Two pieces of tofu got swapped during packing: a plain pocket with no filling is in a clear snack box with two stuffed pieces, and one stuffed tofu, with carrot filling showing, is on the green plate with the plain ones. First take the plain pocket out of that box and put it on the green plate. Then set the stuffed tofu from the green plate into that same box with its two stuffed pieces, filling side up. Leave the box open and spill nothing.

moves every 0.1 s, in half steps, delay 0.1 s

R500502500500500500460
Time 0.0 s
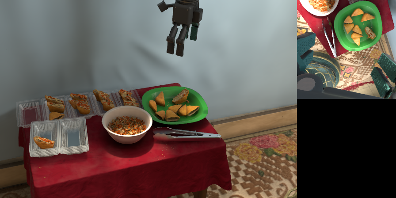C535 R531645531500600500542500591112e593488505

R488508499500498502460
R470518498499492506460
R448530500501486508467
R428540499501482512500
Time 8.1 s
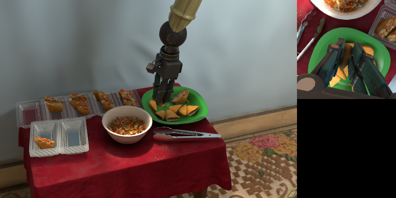C535 R521694532492600497461500592018e571526532

R572516502503500488500
R550512502503500492500
R528508501
R512504499
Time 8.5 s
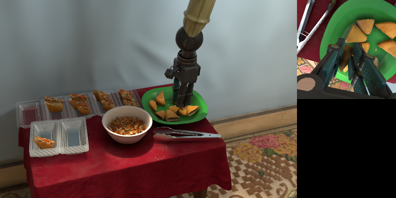C535 R537697533499600500461500592018e570525528

R502502500500500498500
hold
hold
hold
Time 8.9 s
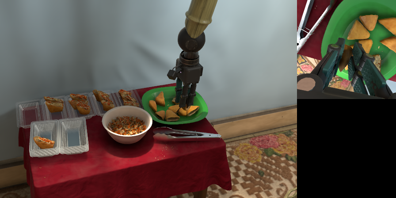C535 R538697533500600500461500592018e570525528

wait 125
R500520500500502500500
R498538500500504500500
R498548500500504498500
R498546500
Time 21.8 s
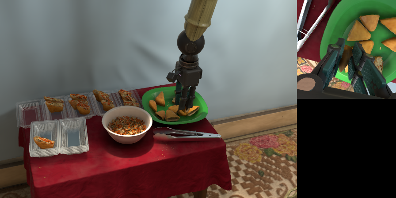C535 R538701533500600500463500593018e568528528

R498536500502502500500
R500526500
R500514500
hold
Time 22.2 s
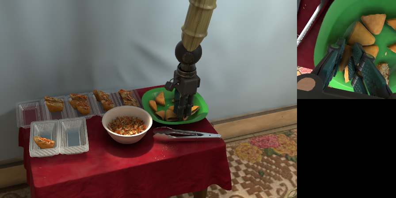C535 R537709533501600500464500593018e563535527

hold
hold
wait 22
R500502500500500500519
hold
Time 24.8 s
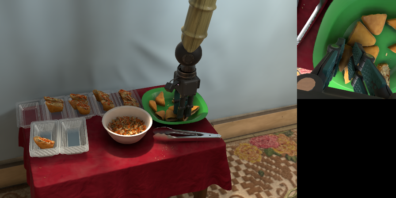C535 R537709533500600500464500593019e563536527

hold
hold
R500498498
R502480498
